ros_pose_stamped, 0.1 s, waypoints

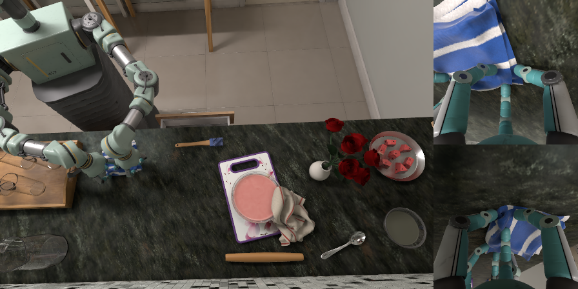R 596 45 928, 2 12 -99, -90 44 4, 31, tips 0 -24 146, 21 12 146, -20 12 147. L 616 147 927, -2 -11 -99, -8 99 -11, 33, tips 0 24 147, 21 -12 147, -21 -12 147. Base. Camera 1025 393 1899, -34 11 -93, 39 92 -4
right_pose: {position: {x: 0.5959, y: 0.0448, z: 0.9280}, orientation: {x: -0.529, y: 0.846, z: 0.047, w: 0.041}}
right_gripper: {position: 0.0314}
right_thumb: {thumb_x: 0.0000, thumb_y: -0.0239, thumb_z: 0.1463}
right_index: {index_x: 0.0206, index_y: 0.0117, index_z: 0.1460}
right_middle: {middle_x: -0.0205, middle_y: 0.0117, middle_z: 0.1466}
left_pose: {position: {x: 0.6156, y: 0.1468, z: 0.9275}, orientation: {x: 0.039, y: -0.998, z: 0.055, w: 0.013}}
left_gripper: {position: 0.0328}
left_thumb: {thumb_x: 0.0000, thumb_y: 0.0242, thumb_z: 0.1465}
left_index: {index_x: 0.0212, index_y: -0.0121, index_z: 0.1469}
left_middle: {middle_x: -0.0213, middle_y: -0.0123, middle_z: 0.1468}
base: {forward: 0.0000, left: 0.0000, turn_left: 0.000}

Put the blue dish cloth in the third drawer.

right_pose: {position: {x: 0.5959, y: 0.0448, z: 0.9260}, orientation: {x: -0.528, y: 0.847, z: 0.047, w: 0.038}}
right_gripper: {position: 0.0238}
right_thumb: {thumb_x: 0.0000, thumb_y: -0.0199, thumb_z: 0.1463}
right_index: {index_x: 0.0177, index_y: 0.0100, index_z: 0.1461}
right_middle: {middle_x: -0.0165, middle_y: 0.0097, middle_z: 0.1466}
left_pose: {position: {x: 0.6154, y: 0.1468, z: 0.9260}, orientation: {x: 0.041, y: -0.998, z: 0.055, w: 0.015}}
left_gripper: {position: 0.0220}
left_thumb: {thumb_x: 0.0000, thumb_y: 0.0193, thumb_z: 0.1466}
left_index: {index_x: 0.0162, index_y: -0.0091, index_z: 0.1469}
left_middle: {middle_x: -0.0163, middle_y: -0.0093, middle_z: 0.1468}
base: {forward: -0.0001, left: 0.0002, turn_left: 0.000}
